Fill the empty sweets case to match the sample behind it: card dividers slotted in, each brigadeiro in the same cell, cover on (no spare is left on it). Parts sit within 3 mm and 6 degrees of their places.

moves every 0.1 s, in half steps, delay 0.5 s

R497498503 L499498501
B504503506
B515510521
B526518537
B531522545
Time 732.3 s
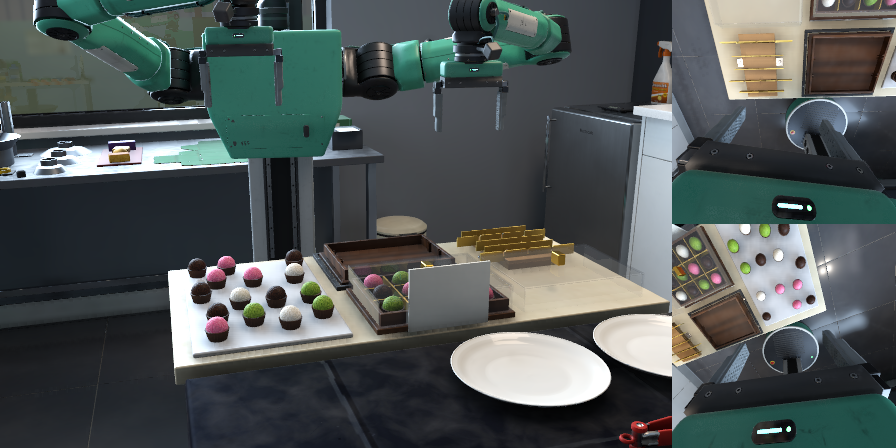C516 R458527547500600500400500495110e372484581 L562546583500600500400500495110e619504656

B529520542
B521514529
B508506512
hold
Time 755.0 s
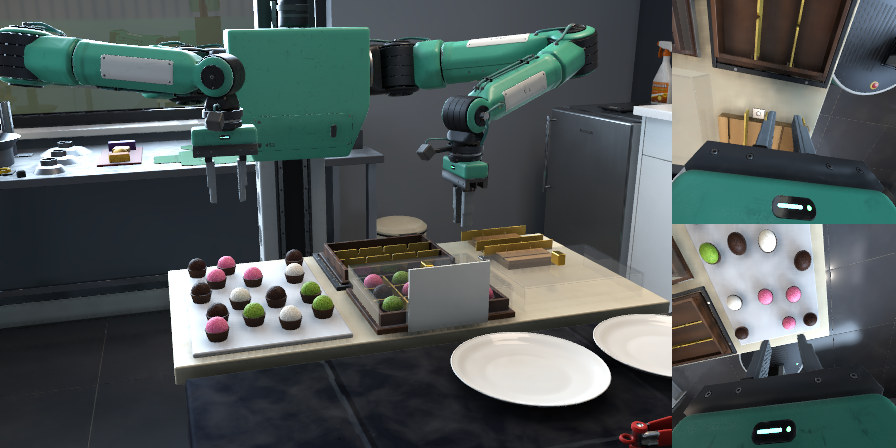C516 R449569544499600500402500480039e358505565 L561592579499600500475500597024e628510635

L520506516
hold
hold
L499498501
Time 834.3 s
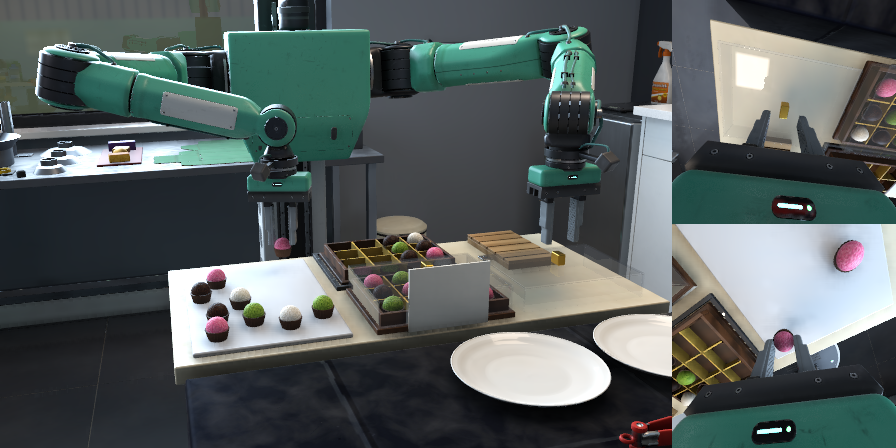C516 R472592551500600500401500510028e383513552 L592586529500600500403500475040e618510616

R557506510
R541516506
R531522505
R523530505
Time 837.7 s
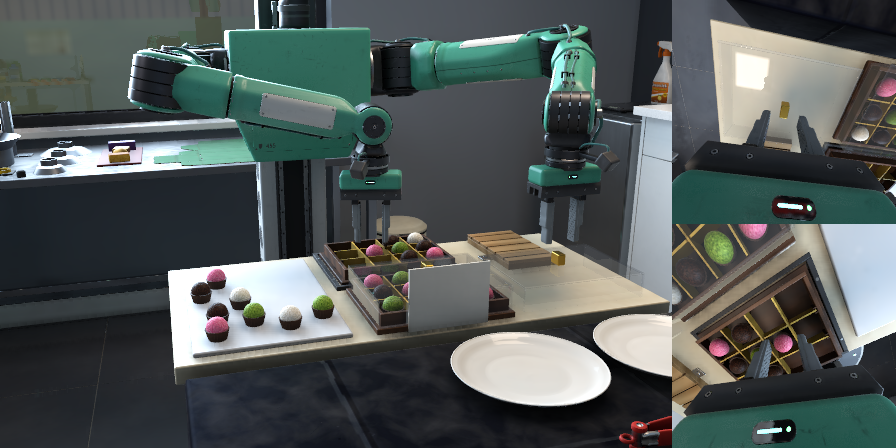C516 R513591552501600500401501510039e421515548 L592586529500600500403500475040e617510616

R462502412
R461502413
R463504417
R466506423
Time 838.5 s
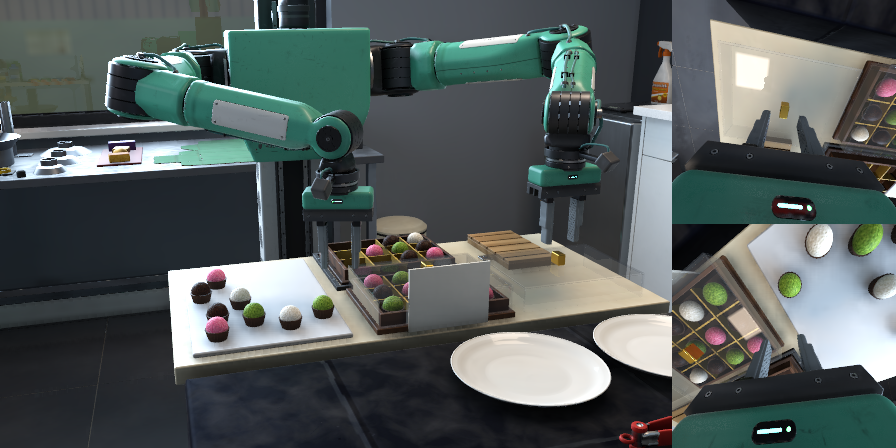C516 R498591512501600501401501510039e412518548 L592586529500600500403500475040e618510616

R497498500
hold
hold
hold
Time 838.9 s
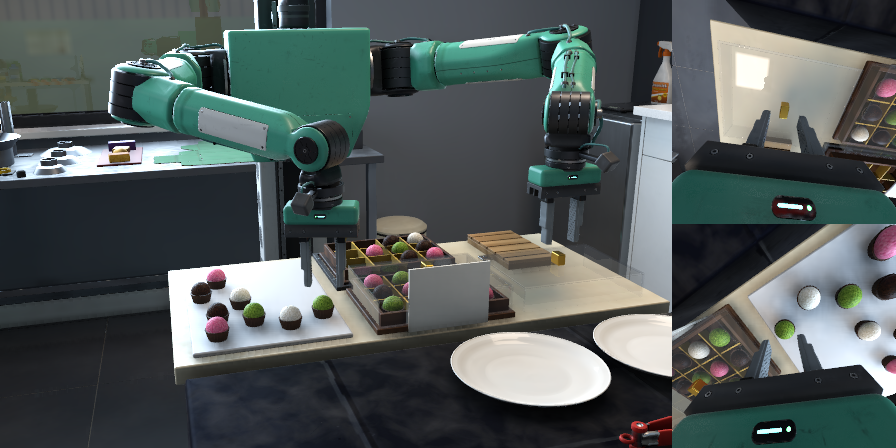C516 R492593498501600500401501510039e413521548 L592586529500600500403500475040e618510616

R499512501
R499526501
R496530502
R496524502
R497512500
R499502501
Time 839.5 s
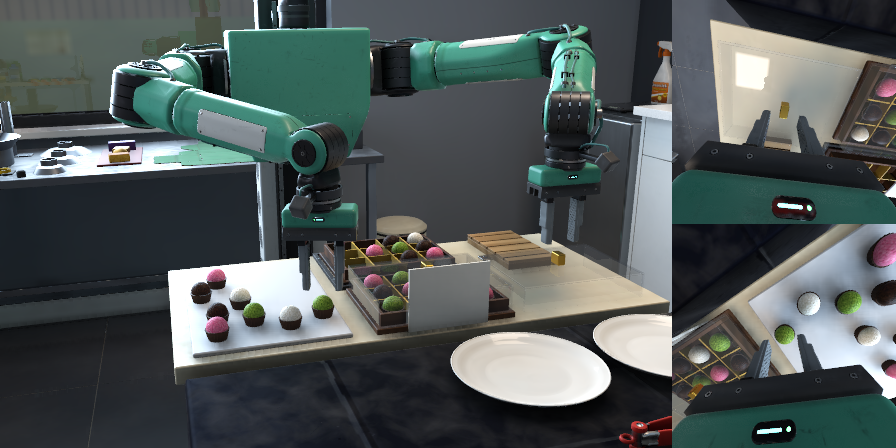C516 R492593497501600500401501510039e413521548 L592586529500600500403500475040e618510616

hold
R497498503500500500497
R496498502500500500496
R497498500500500500497
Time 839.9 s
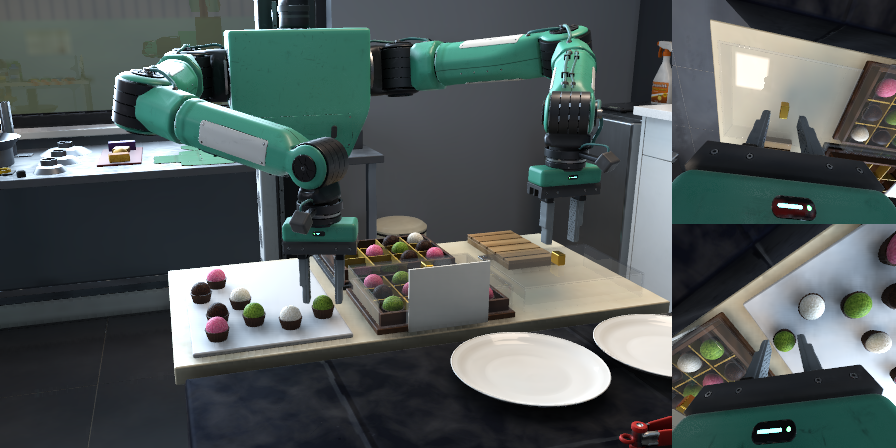C516 R492599497500600500401501510039e414524548 L592586529500600500403500475040e618510616

R499498501
R500498503500500500497
hold
R497494503
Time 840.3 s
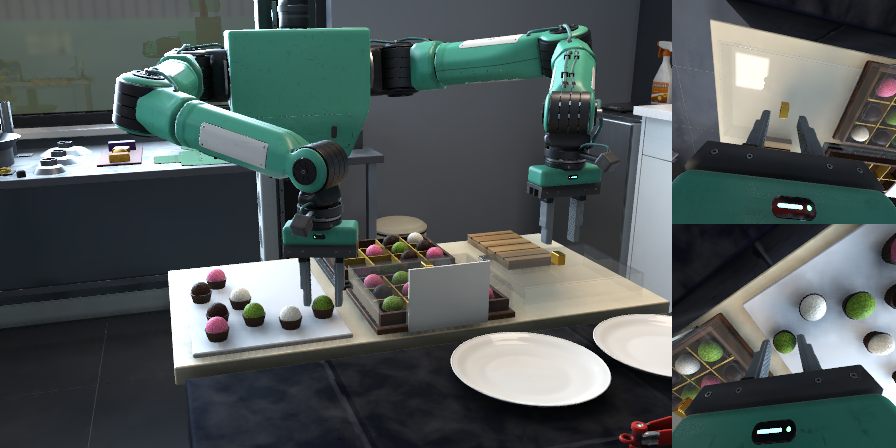C516 R492600497500600500401500510036e414525548 L592586529500600500403500475040e618510616

R497478503
R500458508
R506444531
R514438555
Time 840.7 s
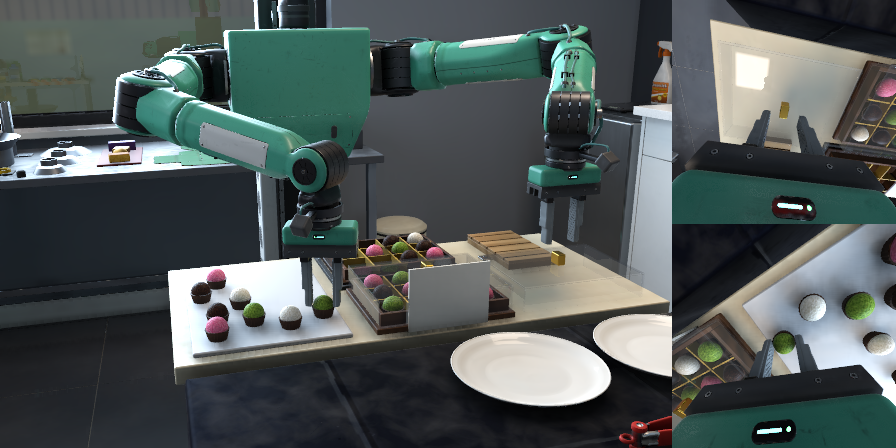C516 R492600497500600500401500510032e414525548 L592586529500600500403500475040e618510616

R520454577e487464502
R524474591
R527488600
R528494601
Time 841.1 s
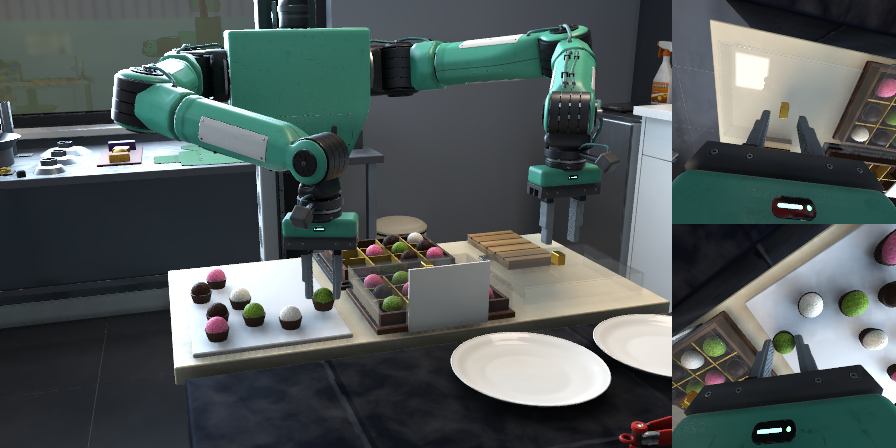C516 R492595498500600500401500510032e413522548 L592587529500600500403500475040e618510616

R527498600
R527498600
R528496598
R528496601
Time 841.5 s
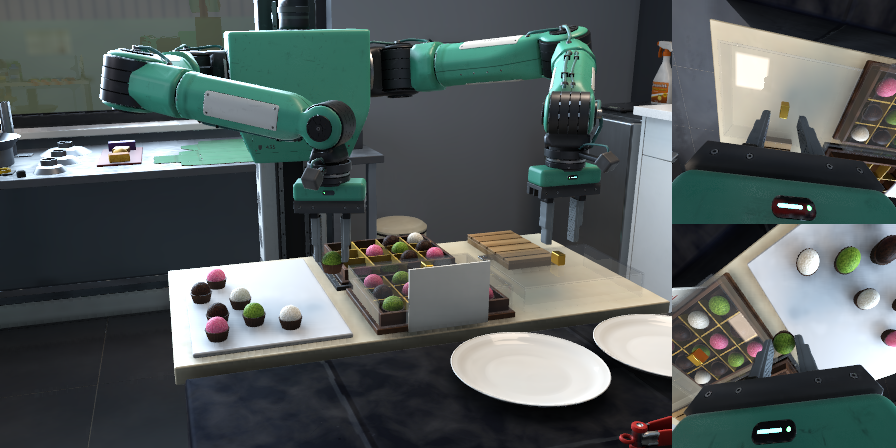C516 R496586513500600499401500510032e410515548 L592587529500600500403500475040e618510616

R527498600
R525502593e533494501
R520506577
R516512559
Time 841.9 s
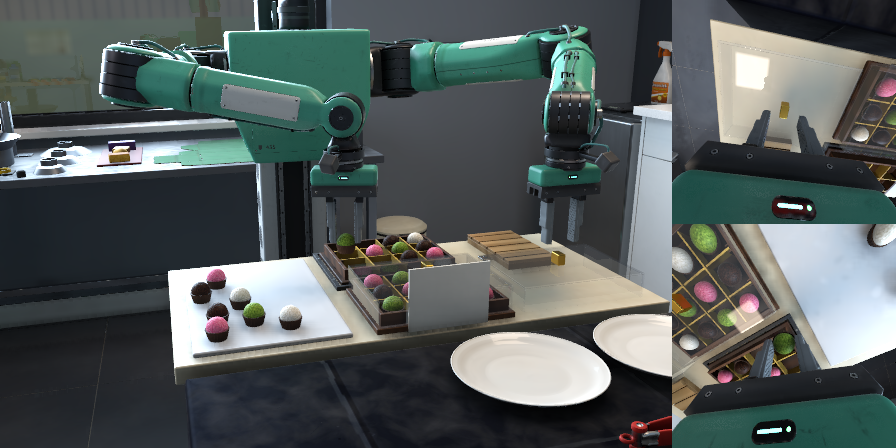C516 R502585535500600499401500510032e410513548 L592586529500600500403500475040e618510616

R510520545
R508524535
R506530525
R503536520
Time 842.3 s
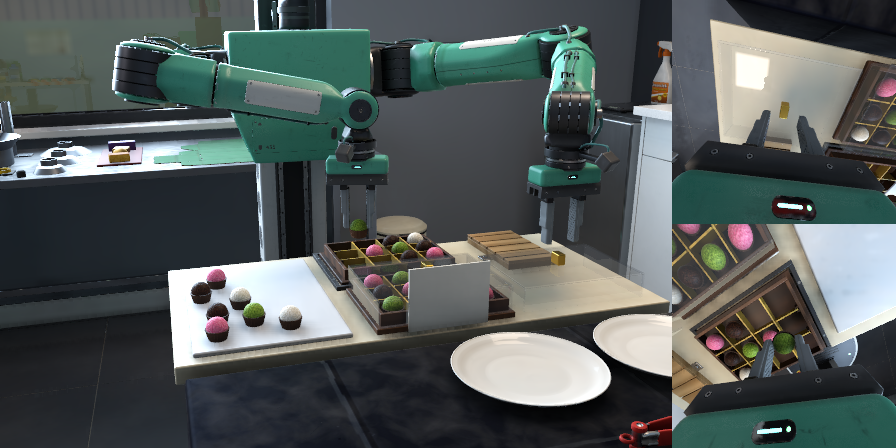C516 R508585557500600499401500510032e416511548 L592586529500600500403500475040e618510616

R500534511
R499528504
R497516500
hold
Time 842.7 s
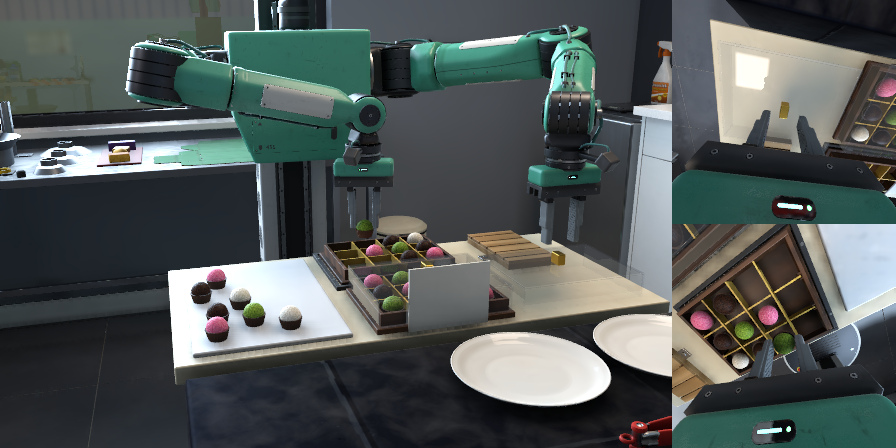C516 R511590567500600500401500510032e422513548 L592586529500600500403500475040e617510616

hold
R497496503500500500507
hold
R499498501
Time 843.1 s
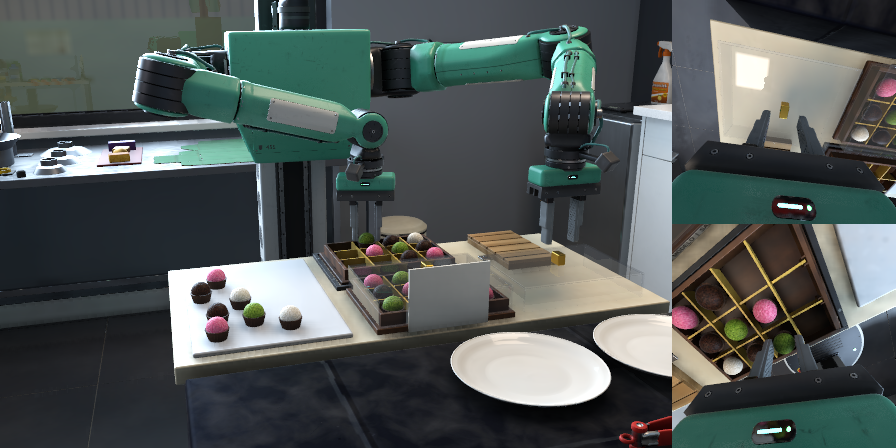C516 R512597570500600500401500510032e424517548 L592586529500600500403500475040e617510616

hold
R497496500
R494480497
R487462490
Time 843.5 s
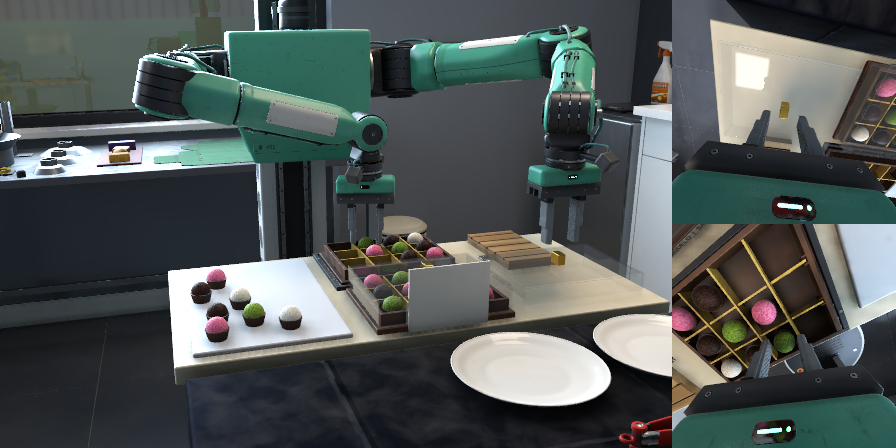C516 R511598570500600500401500510039e424518548 L592586529500600500403500475040e617510616

R468460467
R448468445
R436480431
R430494425
R429502424e431496506
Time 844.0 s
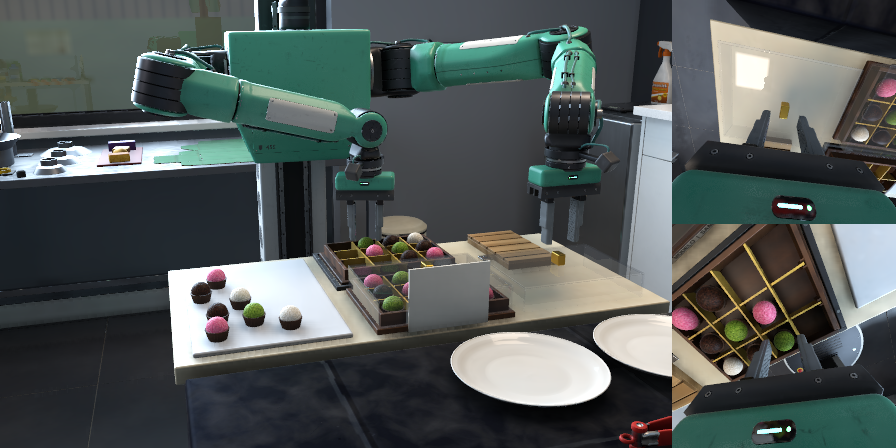C516 R511595569500600500401500510039e423517548 L592587529500600500403500475040e617510616

R430502425
R430500425
R429502424
R429504424
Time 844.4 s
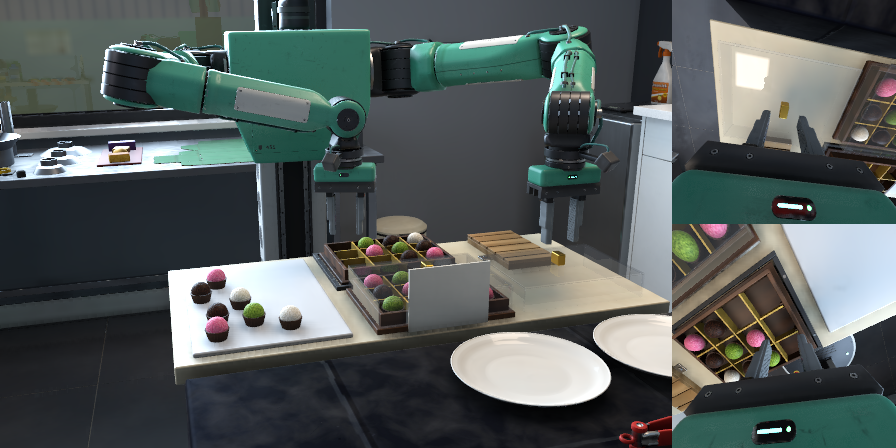C516 R500589556500600500401500510039e411513548 L592586529500600500403500475040e617510616

R430504425
R430502425
R430502425
R433504428
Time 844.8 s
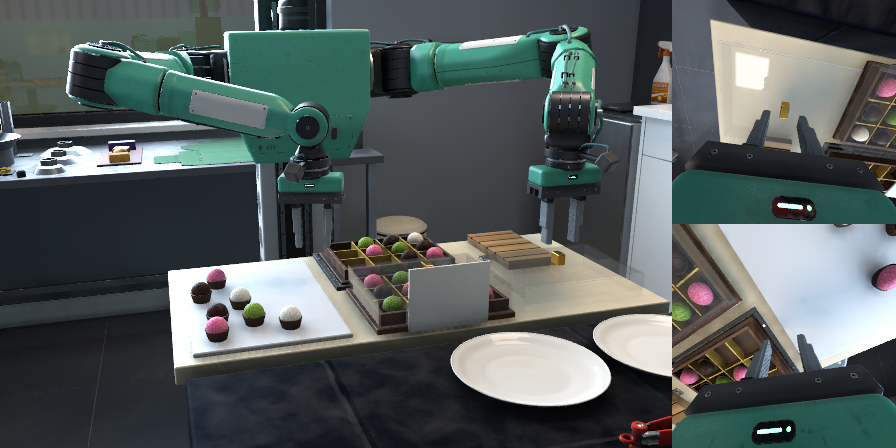C516 R485590539500600500400500510039e395513549 L592586529500600500403500475040e618510616

R440504435
R456506453e492502503
R472508474
R487504488
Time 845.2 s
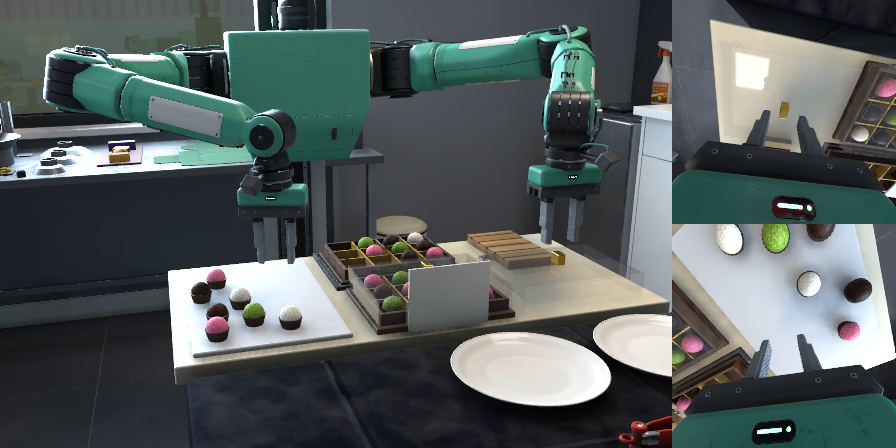C516 R470591521500600500401500510039e384515552 L592586529500600500403500475040e618510616

R497500497499500499500
hold
hold
hold
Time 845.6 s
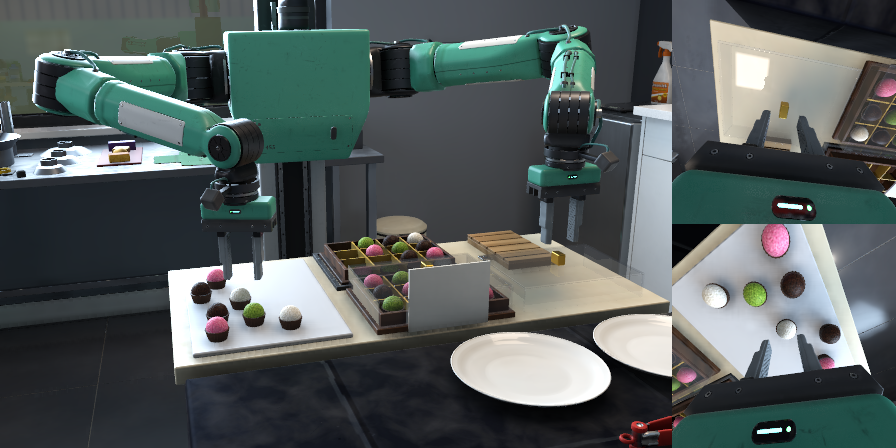C516 R458593508500600500401500510039e379516554 L592586529500600500403500475040e618510616

R499498501
R499500501
R499512501
R500526503
R500528503
